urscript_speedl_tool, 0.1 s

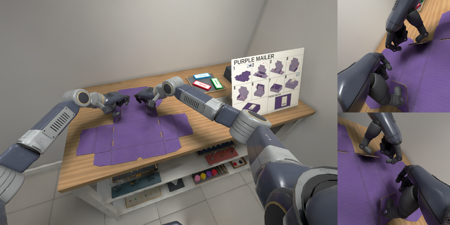R -121 525 543, -18 98 11, -82 -21 52, 29, tips 19 17 106, 16 78 108, 6 44 74, -10 40 66, -21 39 59. L -229 525 519, 12 98 18, -53 21 -82, 29, tips 19 -17 107, 16 -78 108, 6 -43 74, -10 -40 66, -21 -39 60. Base. Head -13 46. Camera 570, 0 72 69, 100 0 0

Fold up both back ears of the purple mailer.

speedl(in_tool([0.016, -0.003, 0.091, -0.08, -0.05, 0.26]), a=5) # right
rq_move(175) # right
set_thumb([-0.014, -0.005, 0.005]) # right
set_index([0.000, 0.000, 0.000]) # right
set_middle([0.000, 0.000, 0.000]) # right
set_ring([0.000, 0.000, 0.000]) # right
set_little([0.000, 0.000, 0.000]) # right
speedl(in_tool([0.019, -0.006, 0.093, 0.09, -0.02, -0.25]), a=5) # left
rq_move(175) # left
set_thumb([0.000, 0.000, 0.000]) # left
set_index([0.000, 0.000, 0.000]) # left
set_middle([0.000, 0.000, 0.000]) # left
set_ring([0.000, 0.000, 0.000]) # left
set_little([0.000, 0.000, 0.000]) # left
set_base([0.000, 0.000, 0.00])
set_head([0.00, 0.00])
